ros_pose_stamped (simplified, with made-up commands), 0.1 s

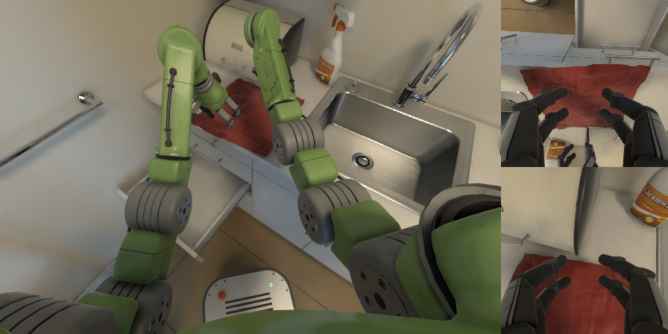R 794 -216 1018, 51 -29 -81, -47 -88 2, 46, tips 19 -33 146, 18 29 146, -18 30 146, -18 -30 146. L 593 -12 1026, 27 -24 -93, 69 73 1, 50, tips 18 33 147, 18 -33 147, -18 -33 147, -18 33 147. Camera 104 -13 1470, 53 -9 -84, -17 -98 0
right_pose: {position: {x: 0.7939, y: -0.2157, z: 1.0177}, orientation: {x: 0.924, y: -0.230, z: 0.295, w: 0.083}}
right_gripper: {position: 0.0460}
right_thumb: {thumb_x: 0.0185, thumb_y: -0.0332, thumb_z: 0.1462}
right_index: {index_x: 0.0184, index_y: 0.0288, index_z: 0.1455}
right_middle: {middle_x: -0.0184, middle_y: 0.0298, middle_z: 0.1455}
right_ring: {ring_x: -0.0184, ring_y: -0.0302, ring_z: 0.1456}
left_pose: {position: {x: 0.5927, y: -0.0116, z: 1.0258}, orientation: {x: 0.365, y: 0.913, z: -0.065, w: 0.173}}
left_gripper: {position: 0.0497}
left_thumb: {thumb_x: 0.0183, thumb_y: 0.0330, thumb_z: 0.1466}
left_index: {index_x: 0.0184, index_y: -0.0328, index_z: 0.1467}
left_middle: {middle_x: -0.0184, middle_y: -0.0328, middle_z: 0.1468}
left_ring: {ring_x: -0.0184, ring_y: 0.0331, ring_z: 0.1470}

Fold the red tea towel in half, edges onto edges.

right_pose: {position: {x: 0.8033, y: -0.1993, z: 1.0246}, orientation: {x: 0.903, y: -0.271, z: 0.320, w: 0.098}}
right_gripper: {position: 0.0434}
right_thumb: {thumb_x: 0.0185, thumb_y: -0.0301, thumb_z: 0.1459}
right_index: {index_x: 0.0184, index_y: 0.0284, index_z: 0.1460}
right_middle: {middle_x: -0.0184, middle_y: 0.0279, middle_z: 0.1460}
right_ring: {ring_x: -0.0184, ring_y: -0.0283, ring_z: 0.1461}
left_pose: {position: {x: 0.6007, y: -0.0147, z: 1.0152}, orientation: {x: 0.348, y: 0.913, z: -0.075, w: 0.200}}
left_gripper: {position: 0.0504}
left_thumb: {thumb_x: 0.0183, thumb_y: 0.0331, thumb_z: 0.1466}
left_index: {index_x: 0.0184, index_y: -0.0334, index_z: 0.1467}
left_middle: {middle_x: -0.0184, middle_y: -0.0332, middle_z: 0.1468}
left_ring: {ring_x: -0.0184, ring_y: 0.0335, ring_z: 0.1470}
